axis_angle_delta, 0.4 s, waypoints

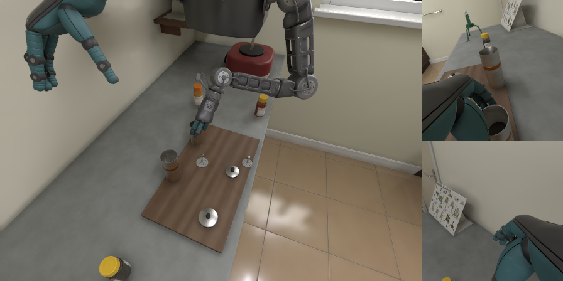R 698 -46 503, 39 25 -89, 41 -91 -7, 96, tips 15 -12 123, 21 106 124, 4 106 125, -13 107 122. L 374 12 107, 5 -33 -94, -98 -17 0, 60, tips 15 -9 125, 24 -84 126, 6 -84 125, -10 -41 64. Base. Camera 890 261 681, -62 -22 -76, -34 94 1

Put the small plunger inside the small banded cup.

left position: 0.1 0.0 4.8; rotation: -0.68 -0.73 -0.05 0.1; gripper: 6.0; thumb: 0.0 -0.1 0.0; index: 0.0 0.0 0.0; middle: 0.0 -0.1 0.0; ring: 0.0 0.1 0.2
base: 0.0 0.0 0.0
